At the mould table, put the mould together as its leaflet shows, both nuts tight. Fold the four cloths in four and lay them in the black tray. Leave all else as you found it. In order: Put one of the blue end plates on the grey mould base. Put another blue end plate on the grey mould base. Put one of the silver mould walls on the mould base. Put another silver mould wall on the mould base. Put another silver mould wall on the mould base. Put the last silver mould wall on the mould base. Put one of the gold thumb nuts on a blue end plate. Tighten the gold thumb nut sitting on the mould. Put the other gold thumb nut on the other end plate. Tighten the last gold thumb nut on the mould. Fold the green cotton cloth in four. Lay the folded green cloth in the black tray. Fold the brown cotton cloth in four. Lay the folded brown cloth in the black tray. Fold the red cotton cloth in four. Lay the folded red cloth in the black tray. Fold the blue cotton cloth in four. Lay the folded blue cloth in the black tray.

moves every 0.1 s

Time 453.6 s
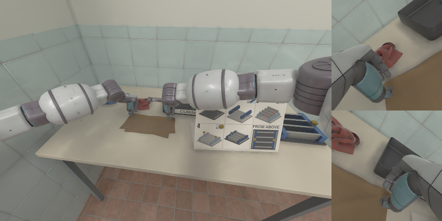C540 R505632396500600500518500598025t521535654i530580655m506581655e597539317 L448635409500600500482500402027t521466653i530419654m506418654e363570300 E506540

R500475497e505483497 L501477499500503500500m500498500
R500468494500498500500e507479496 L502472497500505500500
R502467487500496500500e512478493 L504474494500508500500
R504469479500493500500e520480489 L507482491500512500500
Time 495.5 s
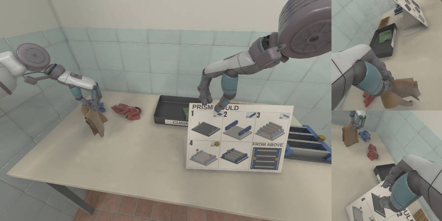C540 R536561331500600500445500583024t521535654i530580655m506580655e654510257 L415593369500600500407500464000t521453653i533438655m505440653e336550266 E506540

hold
hold
hold
hold
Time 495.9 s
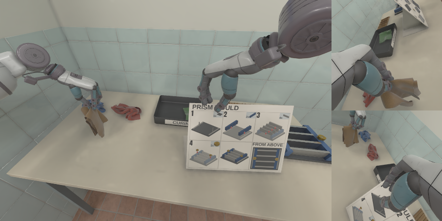C540 R536561331500600500445500583024t521535654i530580655m506580655e654510257 L415593369500600500407500464000t521453653i533438655m505440653e336550266 E506540

hold
hold
hold
hold
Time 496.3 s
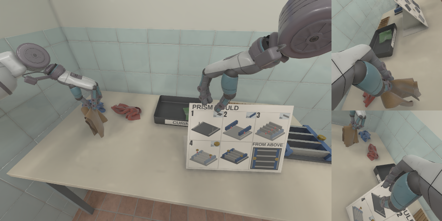C540 R536561331500600500445500583024t521535654i530580655m506580655e654510257 L415593369500600500407500464000t521453653i533438655m505440653e336550266 E506540

hold
hold
L500500500500499500500
hold
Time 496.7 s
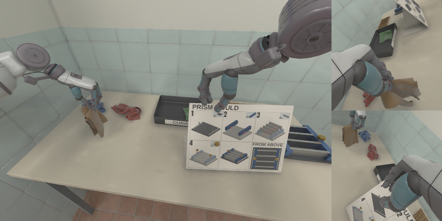C540 R536561331500600500445500583024t521535653i530580655m506580655e654510257 L415593369500600500407500463000t521453653i533438655m505440653e336550266 E506540

hold
L500505500500502500500
L499511500500504500500
L500517500500506500500e501502502
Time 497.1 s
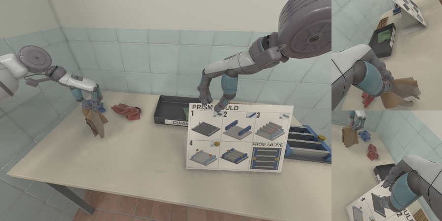C540 R536561331500600500445500583024t521535653i530580655m506580655e654510257 L415595369500600500406500467000t521453653i533438655m505440653e336551266 E506540

L502520500500507500500e502502504
L505521500500507500500
L509522499500507500500
L512521498500506500500
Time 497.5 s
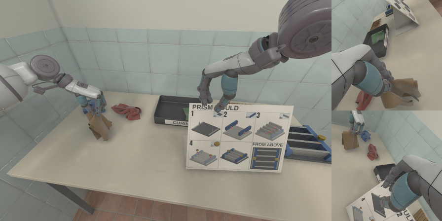C540 R536561331500600500445500583024t521535654i530580655m506580655e654510257 L417604369500600500403500476000t521453653i533438655m505440653e337553269 E506540

L515520498500506500500
L517518498500506500500
L518518498500505500500
L519517498500504500500
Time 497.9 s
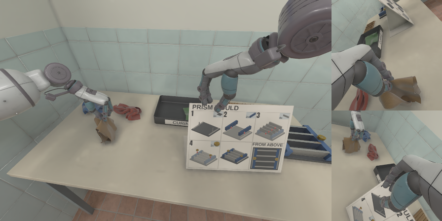C540 R536561331500600500445500583024t521535653i530580655m506580655e654510257 L424611368500600500401500483000t521453653i533438655m505440653e339556272 E506540

L520517498500503500500
L521516497500502500500
L521516497501502500500
L521515497501502500500e506503510
